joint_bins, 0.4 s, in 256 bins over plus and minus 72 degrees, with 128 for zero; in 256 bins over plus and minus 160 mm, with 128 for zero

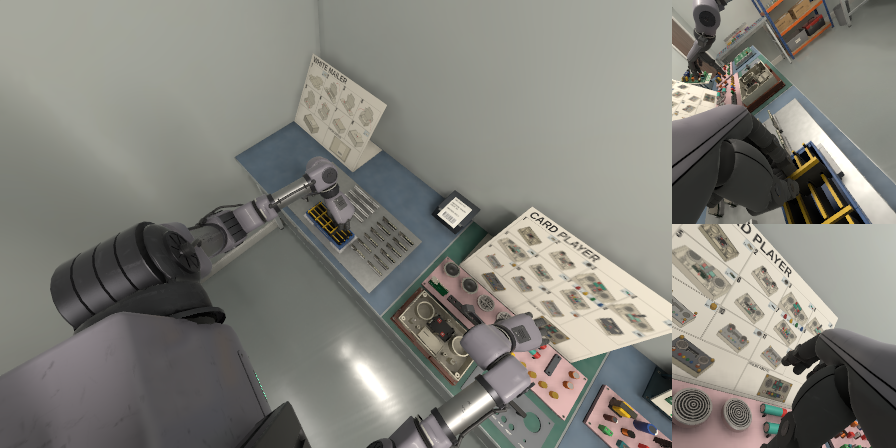R joints 12 -4 90 150 47 -156, 619 -190 138, 34 -19 -92, 88 -27 38, 96, tips 15 -12 123, 26 105 124, 5 106 125, -16 106 122, -40 102 103. L joints 3 33 93 72 -91 -79, 396 347 91, -2 -5 -100, -11 99 -5, 1, tips 15 -38 124, 21 -54 126, 5 -53 125, -12 -42 56, -28 -39 51. Torso joints 578. Base. Camera 193 51 869, 23 36 -90, 84 -55 0

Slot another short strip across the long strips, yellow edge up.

128 128 128 128 128 128 255 128 128 128 128 128 128 128 128 128 128 128 128 128 128 128 129 126 125 126 129 125 18 128 131 128 128 125 128 128 125 128 128 128 128 128 128 128 128 128 128 128
